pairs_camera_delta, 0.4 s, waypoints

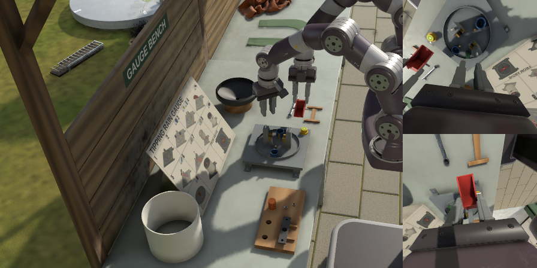R 368 -128 1883, 2 92 38, 95 10 -29, 33. L 234 -83 1795, 8 74 67, -95 27 -18, 22. Base. Camera 1274, -11 -76 -64

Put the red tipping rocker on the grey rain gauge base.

R: position x=-74 y=+27 z=-82 rotation rx=-3.6 ry=-0.3 rz=+1.4 grip=-10 | L: position x=-6 y=-1 z=-92 rotation rx=-0.1 ry=-28.3 rz=-20.4 grip=-1 | base forward=+0 left=-1 turn_left=+0.0
